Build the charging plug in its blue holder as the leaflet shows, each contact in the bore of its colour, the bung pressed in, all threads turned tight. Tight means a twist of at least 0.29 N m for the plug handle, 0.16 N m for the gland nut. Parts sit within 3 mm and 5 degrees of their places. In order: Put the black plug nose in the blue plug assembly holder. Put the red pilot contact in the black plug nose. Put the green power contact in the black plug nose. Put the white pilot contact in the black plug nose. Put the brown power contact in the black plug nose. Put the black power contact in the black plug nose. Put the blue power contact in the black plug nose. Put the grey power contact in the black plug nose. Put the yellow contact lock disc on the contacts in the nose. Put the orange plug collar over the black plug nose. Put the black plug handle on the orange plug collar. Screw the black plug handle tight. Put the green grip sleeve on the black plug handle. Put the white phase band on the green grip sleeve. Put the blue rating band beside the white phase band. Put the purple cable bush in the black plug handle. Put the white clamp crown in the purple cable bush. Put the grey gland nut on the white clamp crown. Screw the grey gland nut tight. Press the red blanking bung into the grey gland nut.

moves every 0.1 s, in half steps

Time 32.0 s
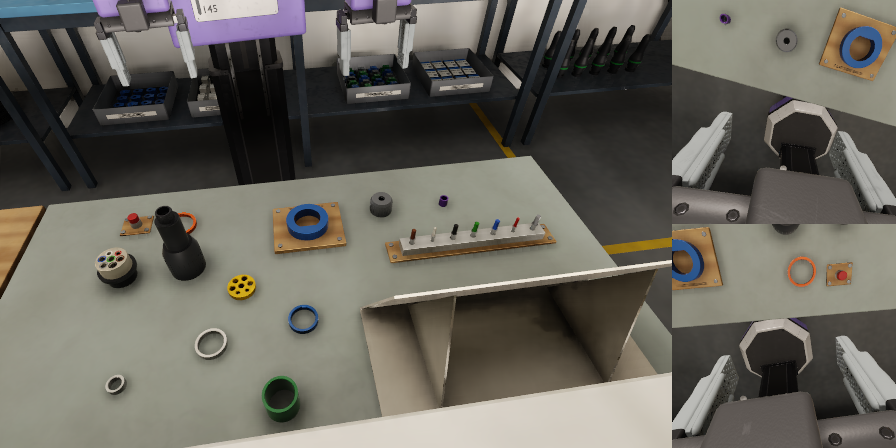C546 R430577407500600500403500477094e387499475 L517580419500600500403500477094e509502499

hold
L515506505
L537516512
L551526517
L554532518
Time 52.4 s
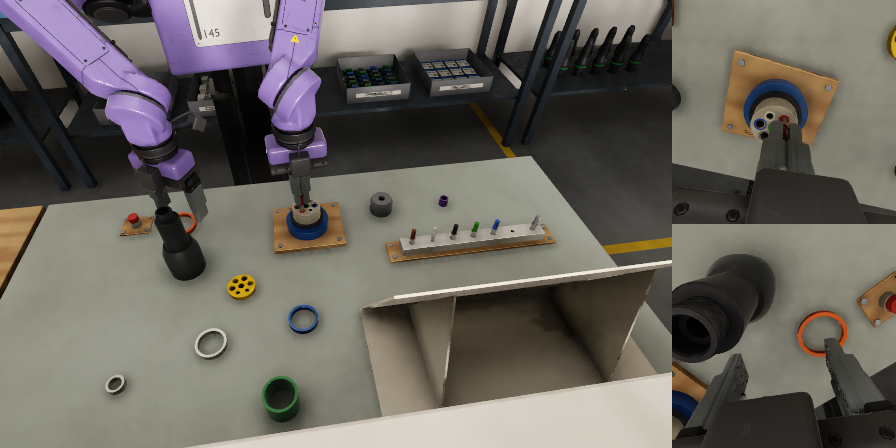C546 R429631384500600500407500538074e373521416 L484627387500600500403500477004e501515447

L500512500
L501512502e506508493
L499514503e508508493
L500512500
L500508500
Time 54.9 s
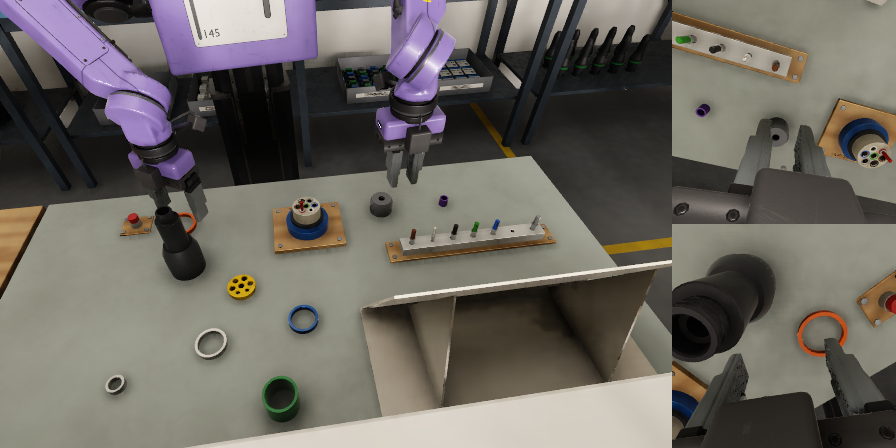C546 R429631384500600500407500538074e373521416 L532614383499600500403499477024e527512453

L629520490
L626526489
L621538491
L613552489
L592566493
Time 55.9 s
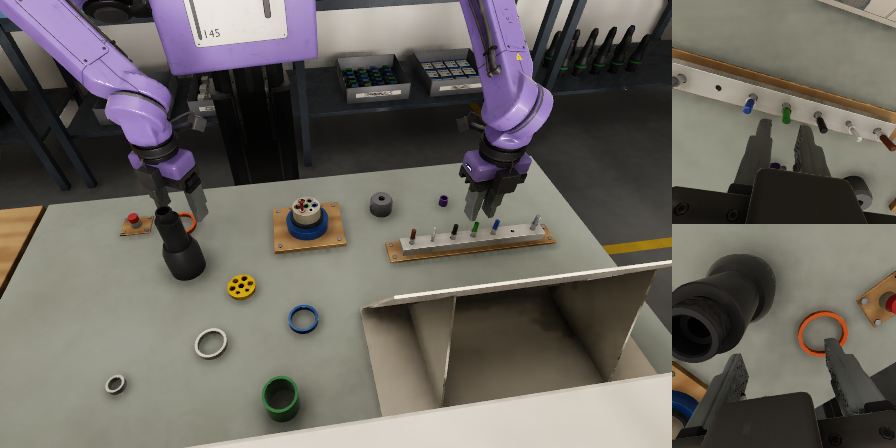C546 R429631384500600500407500538074e373521416 L565631380500600500403500477024e545531448

L498500501
hold
L500510500
L499522498
L497530499
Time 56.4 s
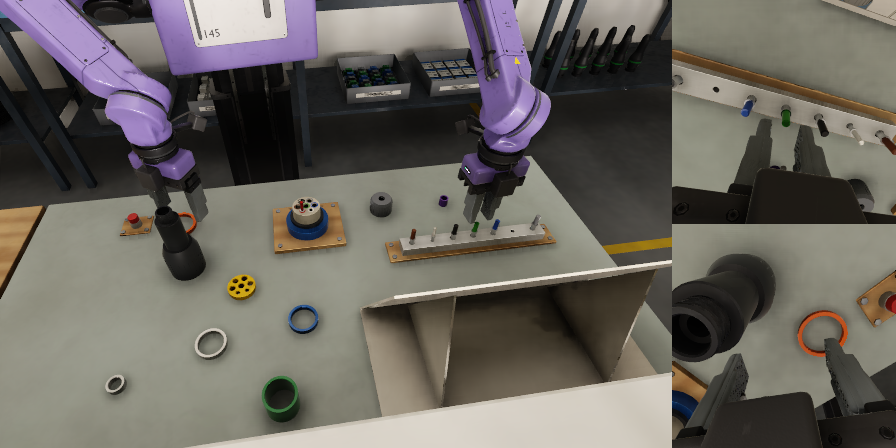C546 R429631384500600500407500538074e373521416 L565634380500600500403500477024e545532447

L497530499
L500522500
hold
hold
hold
hold
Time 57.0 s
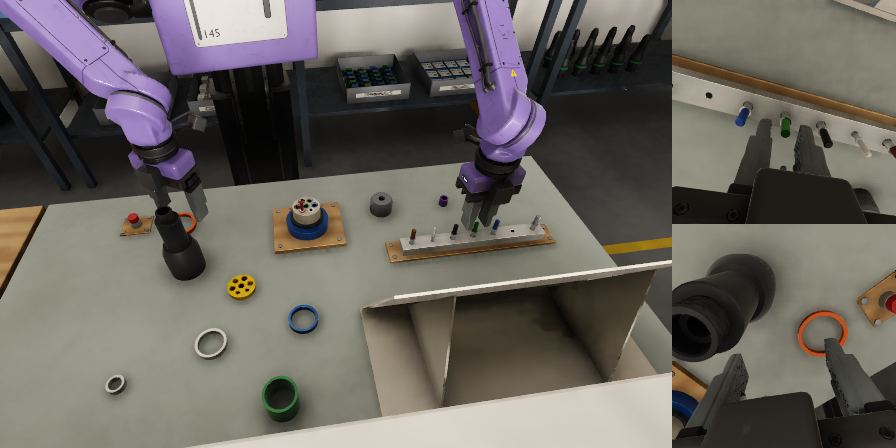C546 R429631384500600500407500538074e373521416 L565638380500600500403500477024e545535446

L500500500500500500476
hold
hold
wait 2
L498476501
L498438501
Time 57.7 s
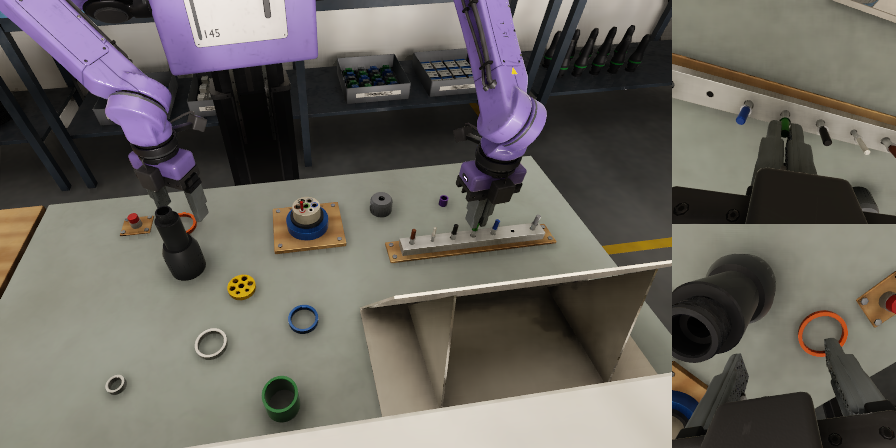C546 R429631384500600500407500538074e373521416 L565635380500600500403500477007e545534446

L482406503
L456396508
L423408512
L401424514e459432528
L385444518
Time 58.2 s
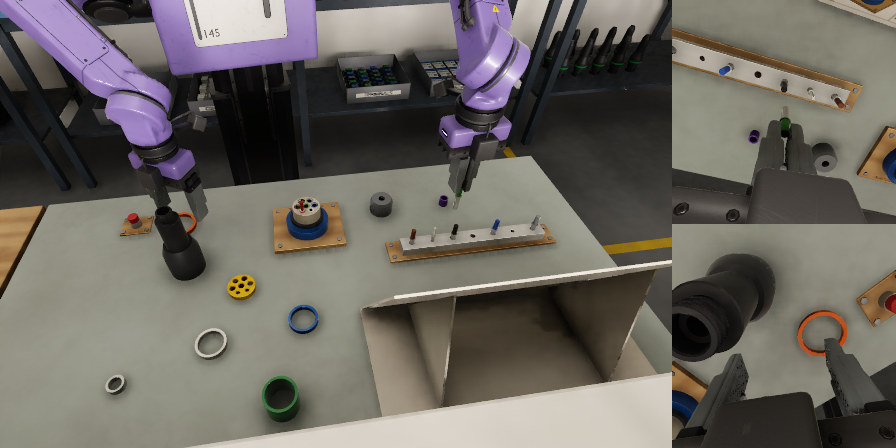C546 R429630384500600500407500538074e373521416 L551615382500600499403500477007e539519453

L377458519
L373470520
L369478520
L369486520
L369494520
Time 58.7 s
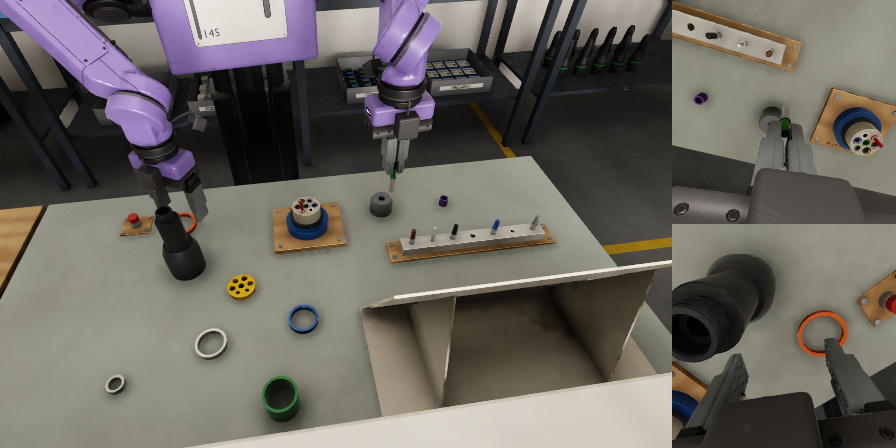C546 R429631384500600500407500538074e373521416 L522609386500600500403500477007e525508456

L369502520
L369508520
L371518521
L375530520
L397546516
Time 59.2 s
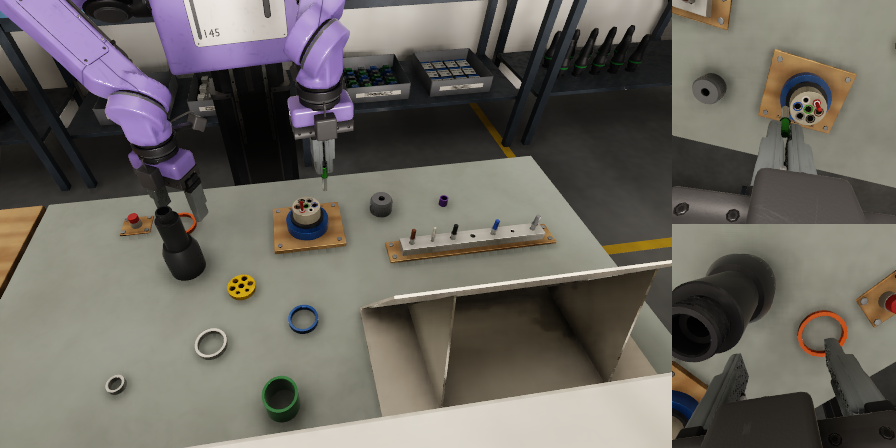C546 R429631384500600500407500538074e373521416 L492613391500600500403500477007e509506456

L429560510
R502500499 L462554506
hold
hold
hold
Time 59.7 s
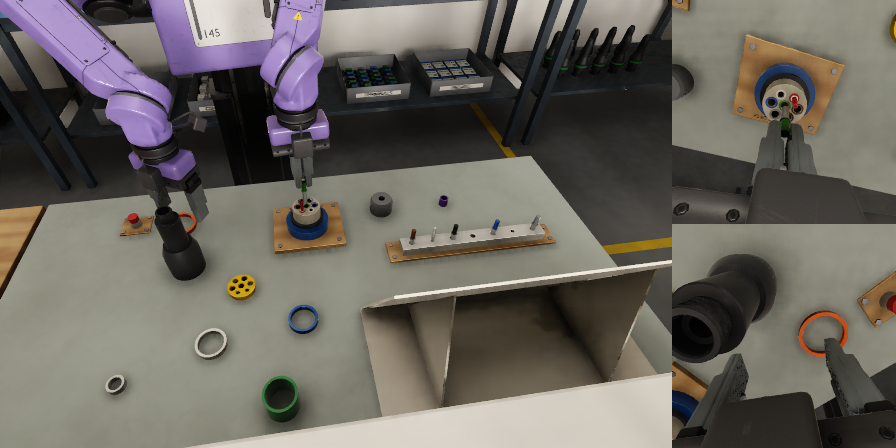C546 R429631384500600500407500538074e374521416 L485621392500600500403500477007e502510452

hold
L500500500
L500504500
L502508499
L502510499
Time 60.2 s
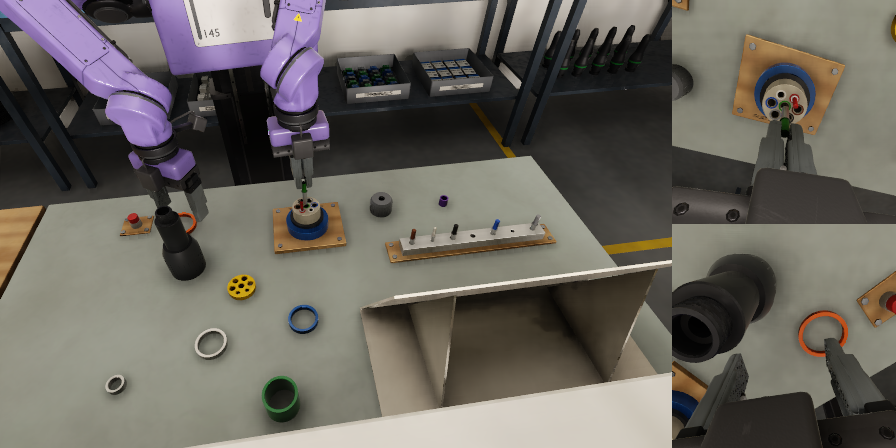C546 R429631384500600500407500538074e374521416 L485622392500600500403500477007e502510452

L500512500
L500512500
L500514500
L500514500
L501514502
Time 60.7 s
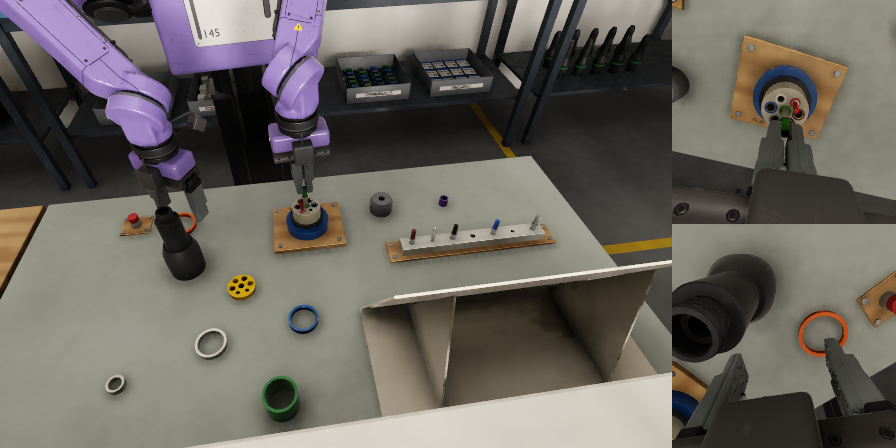C546 R429631384500600500407500538074e373521416 L485625392500600500403500477007e502511450

L501512502
L500512500
L500512500
L500514500
L500514500
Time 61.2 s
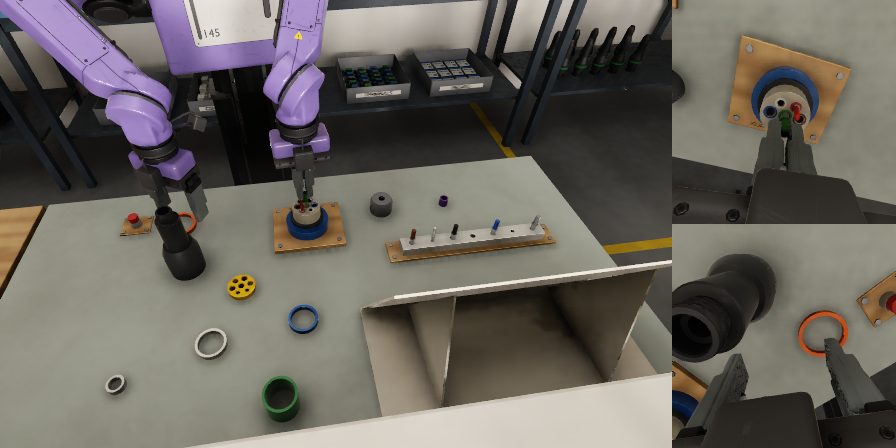C546 R429631384500600500407500538074e373521416 L485628392500600500403500477007e502513449

L500514500
L500512500
L501512502
L501508502
hold
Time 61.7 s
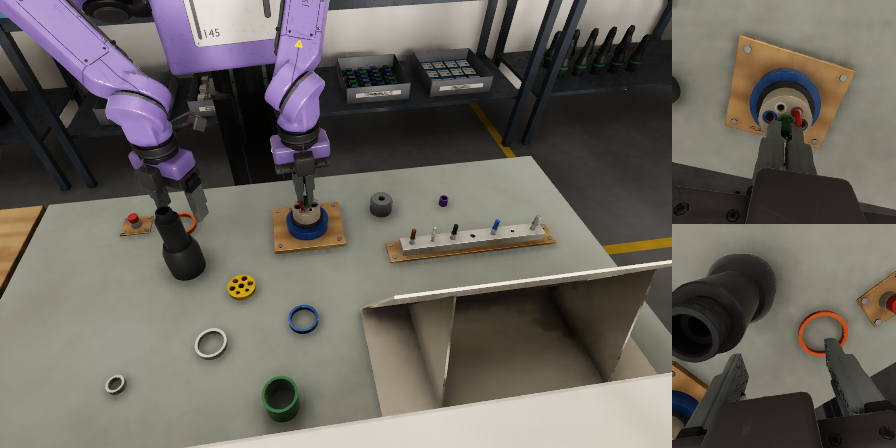C546 R429631384500600500407500538074e373521416 L485631392500600500403500477007e501514447

L500502500
hold
hold
L500500500500500500517
hold
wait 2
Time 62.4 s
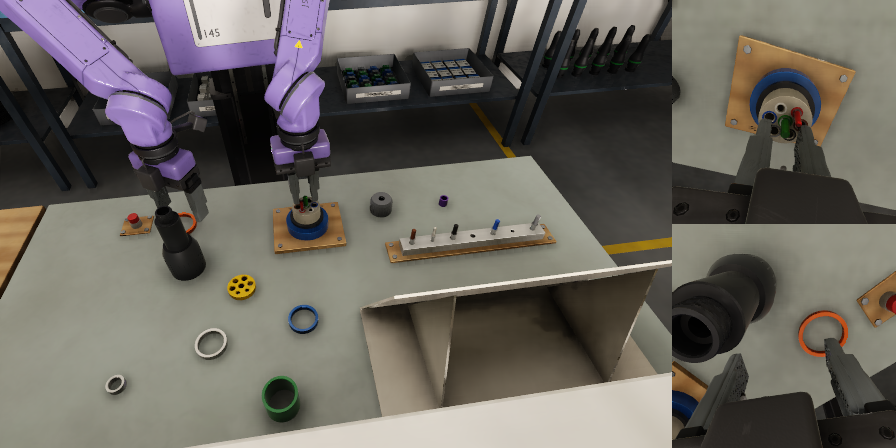C546 R429631384500600500407500538074e374521416 L485631392500600500403500477024e501514447

L500488500
L502460499e513480518
L514436497
L543430488
L573442479
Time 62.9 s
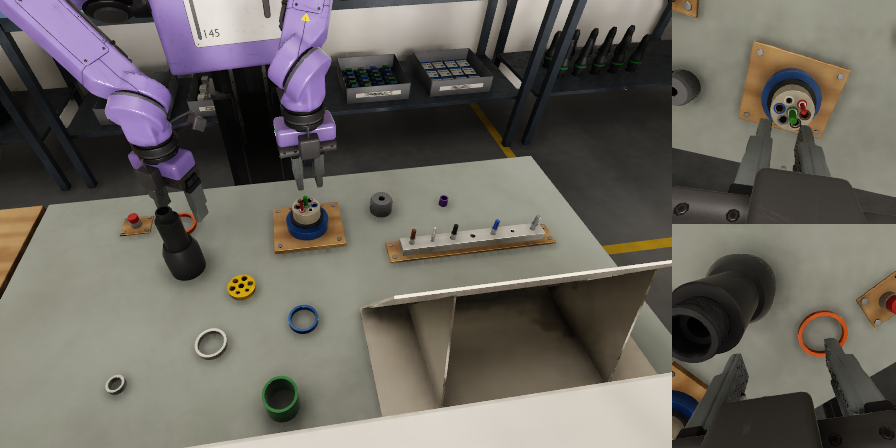C546 R429630384500600500407500538074e373521416 L490620391500600500403500477024e505510451

L597462469
L611478466
L615490465
L613498466
L613504466
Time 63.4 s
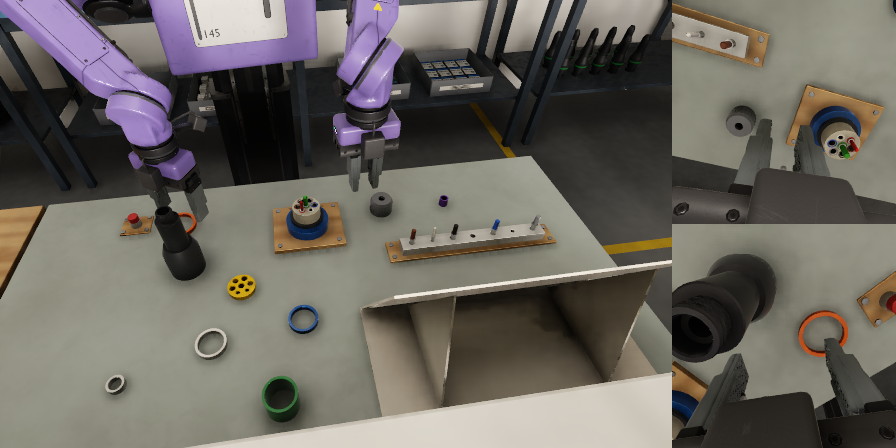C546 R429631384500600500407500538074e373521416 L515616383499600500403499478024e519511451

L612512468
L614518468
L609528467
L606540468
L588554473
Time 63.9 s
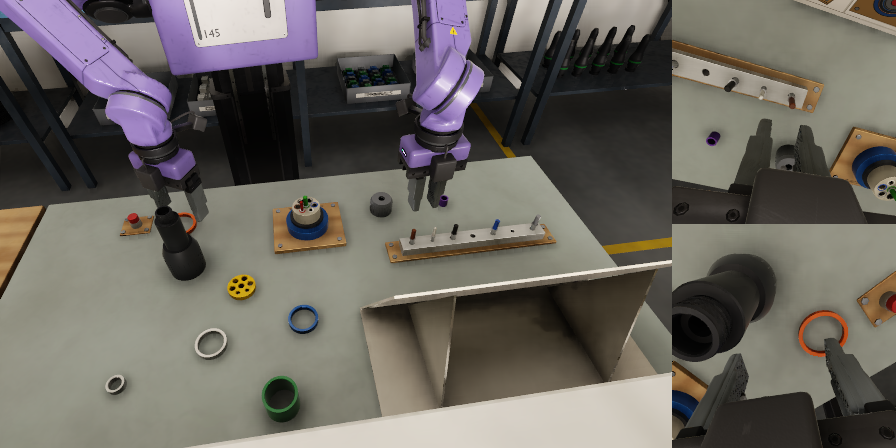C546 R429631384500600500407500538074e373521416 L538621376499600500403499477024e531521447

L561564481
L532560490
L509538496
hold
hold
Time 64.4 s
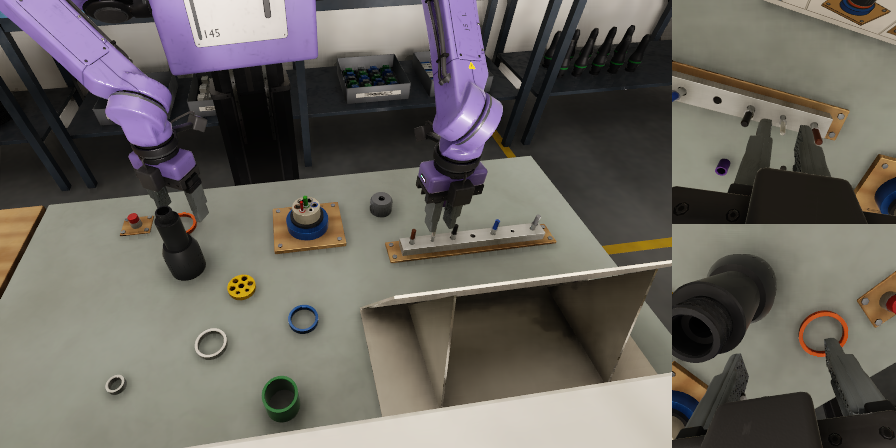C546 R429631384500600500407500538074e373521416 L546631374500600500403500477024e535530443

hold
hold
L500514500
L500526500
L500534500
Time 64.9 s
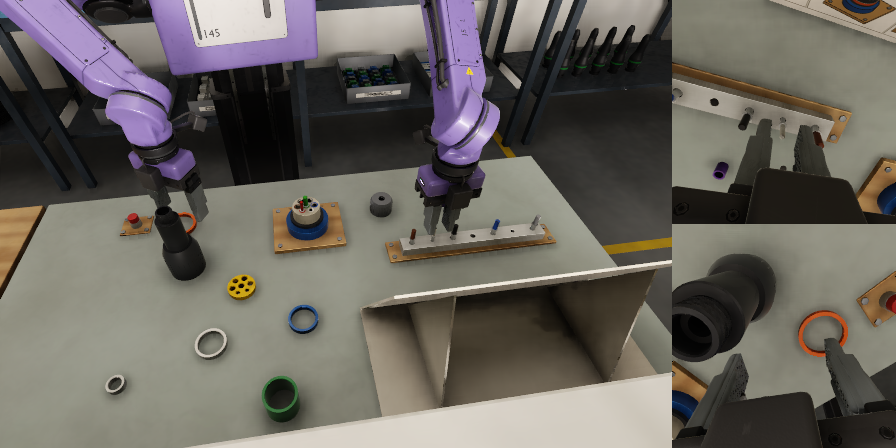C546 R429631384500600500407500538074e373521416 L546634374500600500403500477024e535531442

L500528500
L500518500
hold
hold
hold
L500500500500500500476
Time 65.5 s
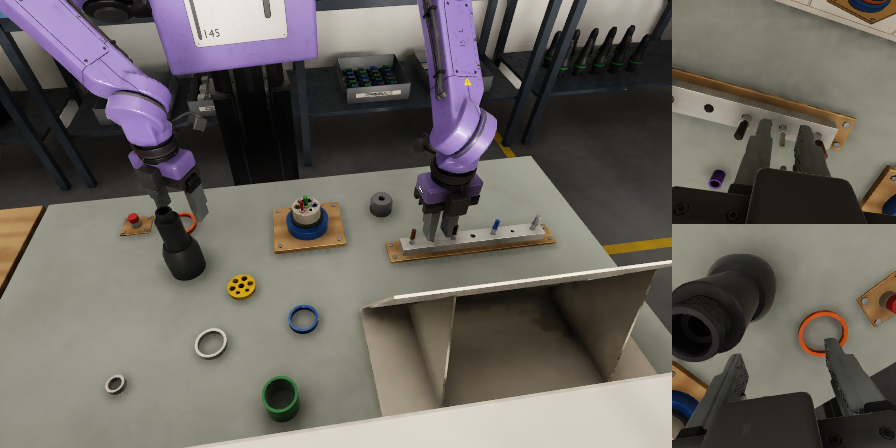C546 R429631384500600500407500538074e373521416 L546637374500600500403500477024e535533441

L500500500
hold
hold
L500482500
L500450500
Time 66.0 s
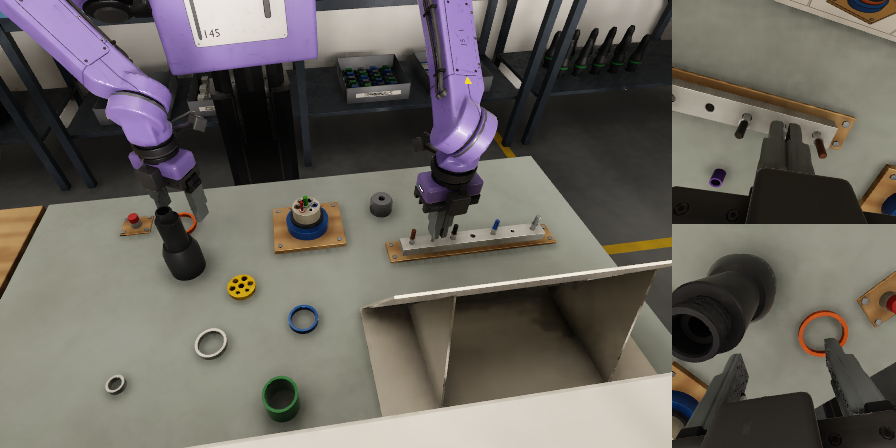C546 R429631384500600500407500538074e373521416 L546636373500600500403500477004e535533441

L488418502500494500500e499452526
L469406508500484500500e485440529
L443412513500476500500
L422430519500470500500
L404448524503466501500
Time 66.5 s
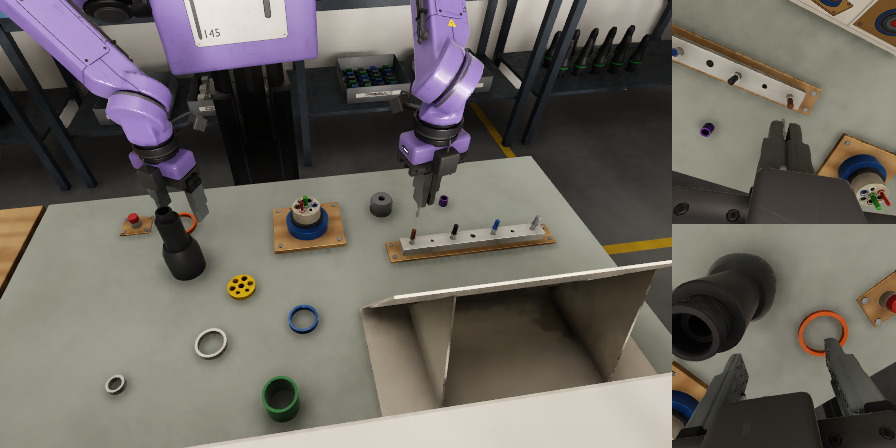C546 R429631384500600500407500538074e373521416 L535617376500600499407500463004e530520447

L398464524503464501500
L395474523503462501500
L393484523500462500500
L391490524500462500500
L392496526500464500500
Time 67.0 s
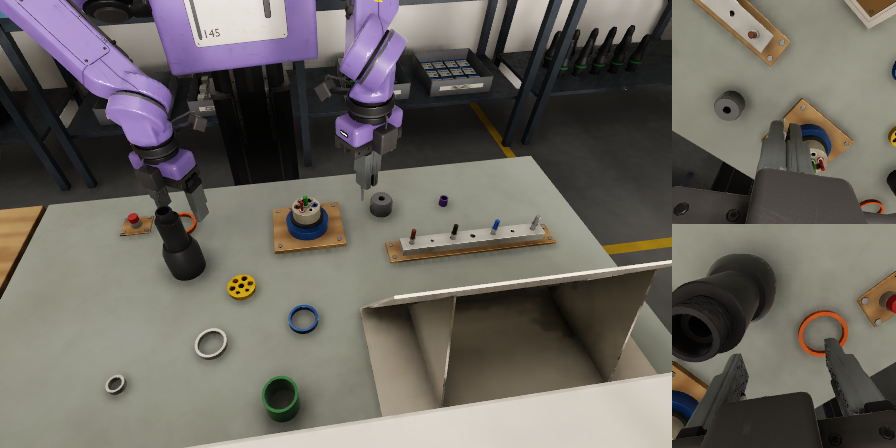C546 R429631384500600500407500538074e374521416 L511612381501600499423500437004e513511451

L392506526501464502500
L391518524501466502500
L409532520501472502500e459508494
L437548515501480502500e484516485
L467546508501488502500e504518481
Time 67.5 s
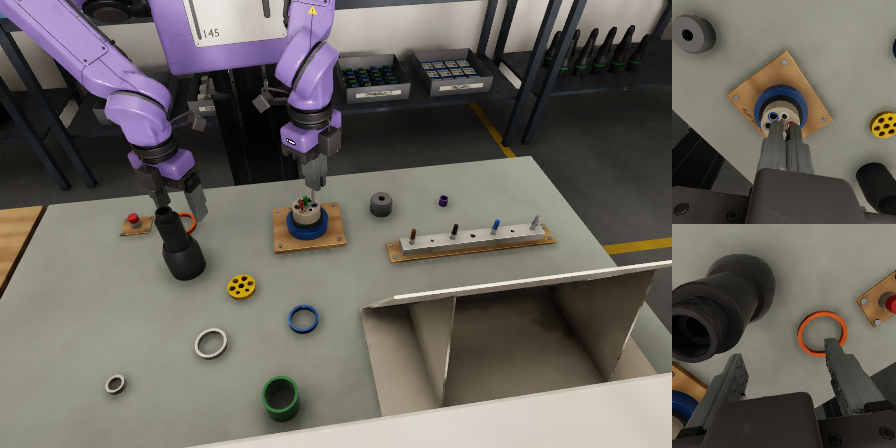C546 R429631384500600500407500538074e374521416 L490619386500600500439500421004e501510451

L488528502e504512488
Le502504495
hold
hold
hold
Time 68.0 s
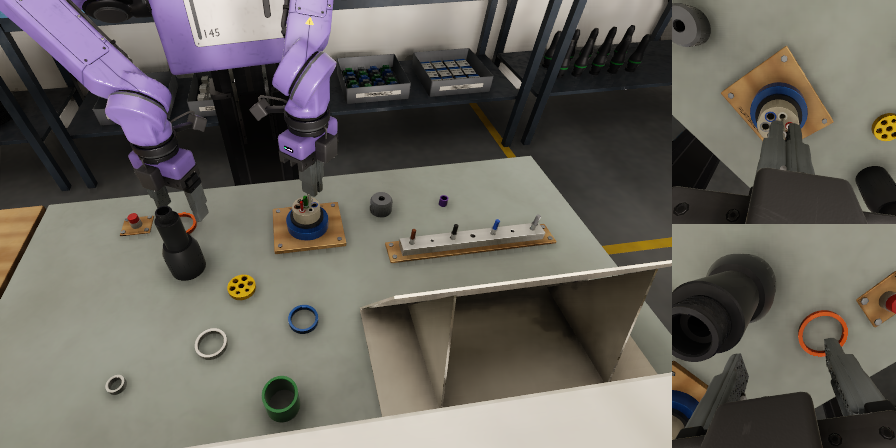C546 R429630384500600500407500538074e374521416 L490621386500600500440500420004e501512449

L500502500
L500506500
L499510503
L499512503
L501514502
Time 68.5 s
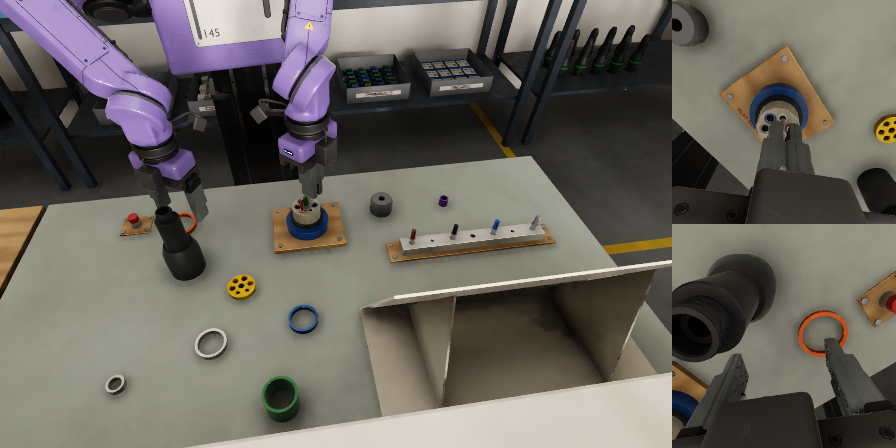C546 R429631384500600500407500538074e374521416 L489623386500600500440500420004e501513449

L500514500
L500514500
L500512500
L500512500e504506494
L500512500e506508493
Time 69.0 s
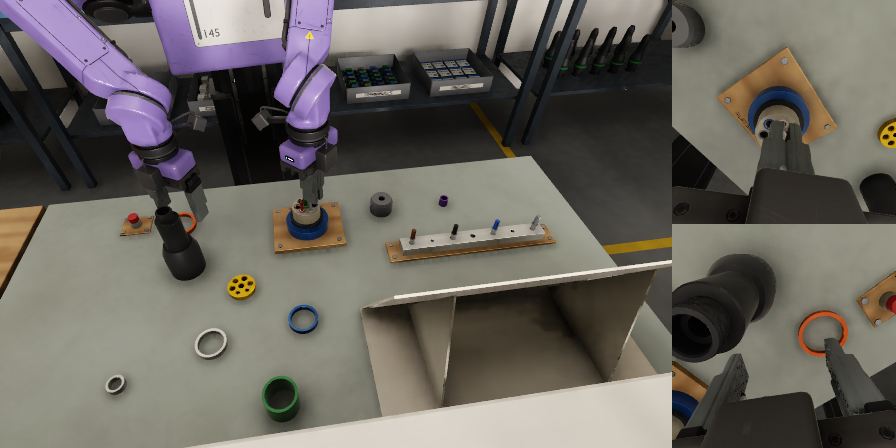C546 R429631384500600500407500538074e373521416 L489626386500600500440500420004e501514448

L500514500e508508493
L500514500e506508493
L500514500e506506493
L500512500e504506494
L500512500e504506494
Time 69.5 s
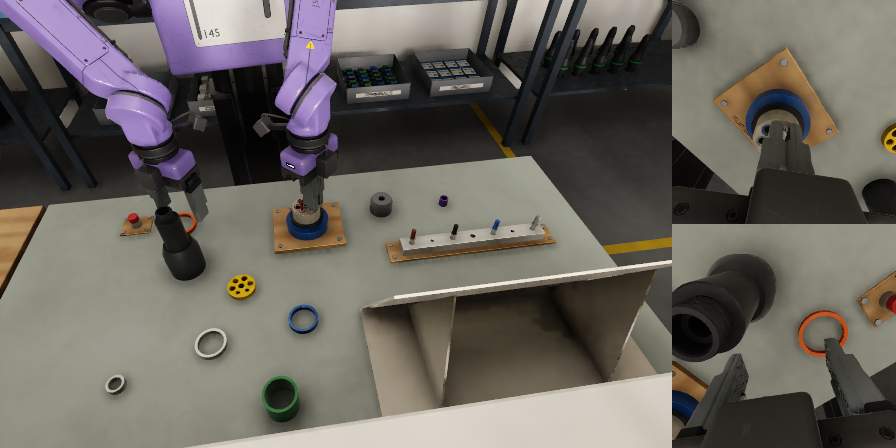C546 R429630384500600500407500538074e373521416 L490629386500600500440500420004e502516446

L500514500e504508494
Le504506494
hold
hold
hold
L501502502500500500520
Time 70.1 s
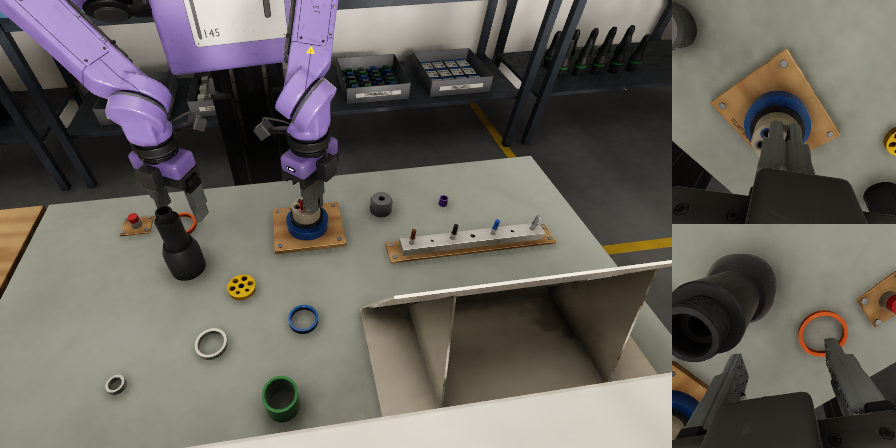C546 R429631384500600500407500538074e374521416 L489630386500600500440500420004e503517445

hold
hold
hold
L500490500
L502462499
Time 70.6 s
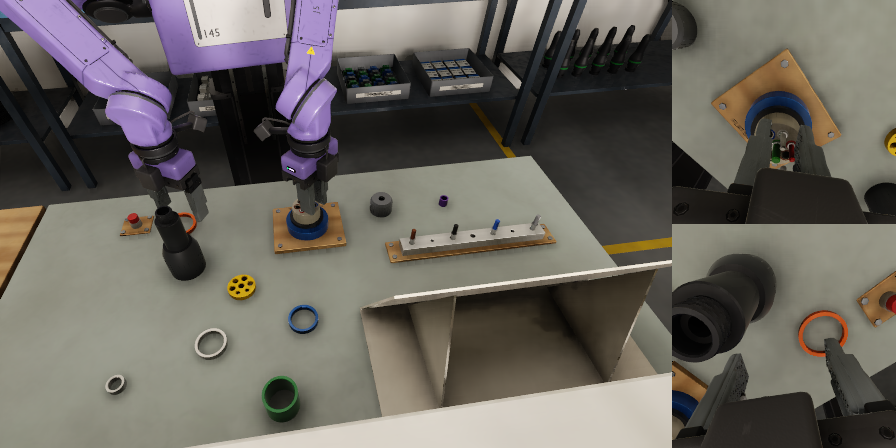C546 R429631384500600500407500538074e374521416 L490630386500600500440500420024e503517445

L514436497
L545434489
L578450481
L606474475
L619490470
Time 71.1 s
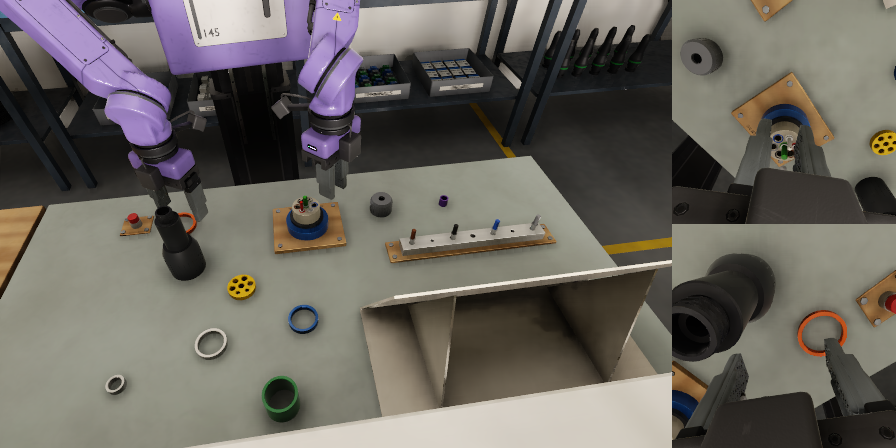C546 R429630384500600500407500538074e373521416 L501619383499600500440500420024e510512449

L623506470
L620516472
L616530473e563542480
L602544476e556548479
L575558482e540550476
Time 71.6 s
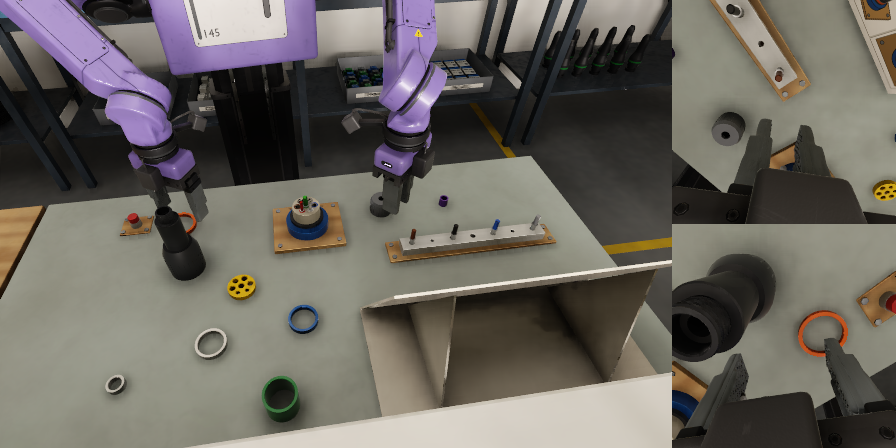C546 R429630384500600500407500538074e373521416 L526622377499600500440500420024e525520445

L543560490e522542479
L516540496e508526486
Le502510495
L498502501
L498500501
